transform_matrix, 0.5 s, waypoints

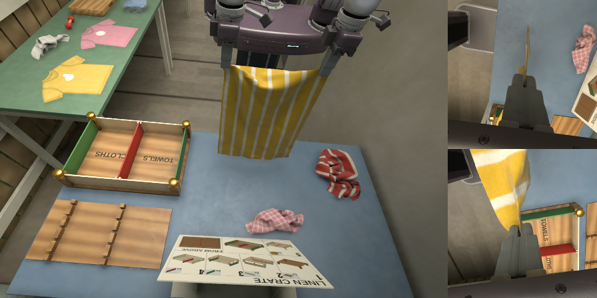R 342 -161 1289, -1 -1 -100, 100 0 -1, 3. L 338 125 1290, 1 0 -100, 100 0 1, 2. Base. Camera 877 -158 1644, -56 2 -83, -6 100 6
right matrix: 0.005 1.000 -0.008 0.342 1.000 -0.005 -0.009 -0.161 -0.009 -0.008 -1.000 1.289; gripper: 0.003
left matrix: 0.004 1.000 0.009 0.338 1.000 -0.004 -0.003 0.125 -0.003 0.009 -1.000 1.290; gripper: 0.002
base: 0.000 0.000 0.000

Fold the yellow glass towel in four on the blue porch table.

right matrix: 0.005 1.000 -0.009 0.288 1.000 -0.005 -0.008 -0.163 -0.008 -0.009 -1.000 1.280; gripper: 0.006
left matrix: 0.005 1.000 0.004 0.285 1.000 -0.005 -0.003 0.127 -0.003 0.004 -1.000 1.280; gripper: 0.000
base: 0.000 0.000 0.001
